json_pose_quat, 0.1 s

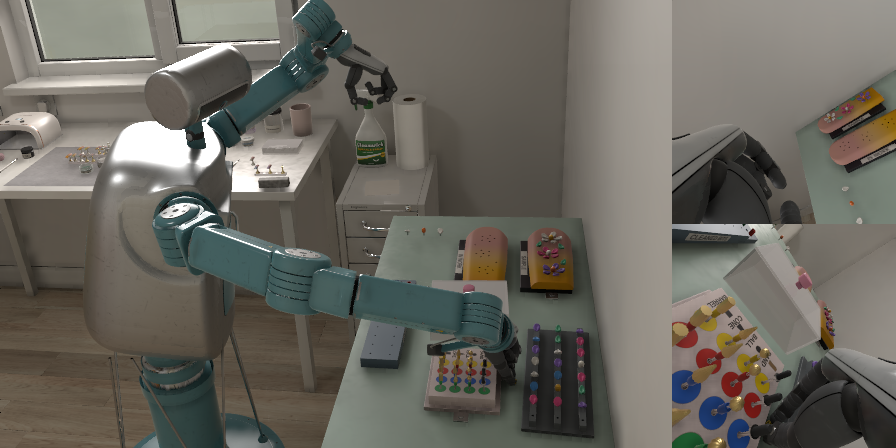R 657 -466 17, 25 -5 -97, 41 91 6, 0, tips 15 39 125, 16 55 126, 6 44 71. L 515 83 336, 0 0 -100, -100 0 0, 7, tips 18 -31 106, 18 -63 108, 7 -43 74. Base. Camera 339 -1524 879, 4 89 -45, 99 -9 -9
{"right": {"position": [0.657, -0.466, 0.017], "rotation": [0.128, 0.210, 0.969, 0.001], "gripper": 0.000, "thumb": [0.015, 0.039, 0.125], "index": [0.016, 0.055, 0.126], "middle": [0.006, 0.044, 0.071]}, "left": {"position": [0.515, 0.083, 0.336], "rotation": [0.000, -0.706, 0.708, -0.001], "gripper": 0.007, "thumb": [0.018, -0.031, 0.106], "index": [0.018, -0.063, 0.108], "middle": [0.007, -0.043, 0.074]}, "base": [0.000, 0.000, 0.000]}

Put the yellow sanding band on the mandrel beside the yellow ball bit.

{"right": {"position": [0.658, -0.465, 0.016], "rotation": [0.137, 0.167, 0.976, 0.006], "thumb": [0.015, 0.041, 0.124], "index": [0.017, 0.053, 0.126]}, "left": {"thumb": [0.017, -0.030, 0.106], "middle": [0.007, -0.043, 0.073]}}
